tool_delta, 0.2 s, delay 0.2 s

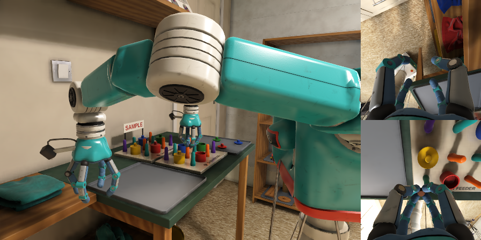R 42 254 933, 0 100 0, 97 0 25, 11, tips 0 -12 122, 13 0 122, 0 13 122, -12 0 122. L -196 252 518, 0 100 0, -100 0 8, 60, tips 0 37 123, 37 0 123, 0 -37 123, -37 0 123. Base. Camera 363, 0 16 99, 100 -1 0

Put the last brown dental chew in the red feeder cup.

R549559519499500500489t500508496i487500493m500487494r513500493 L500500500500500500501t500501500i501500500m500500500r500500500
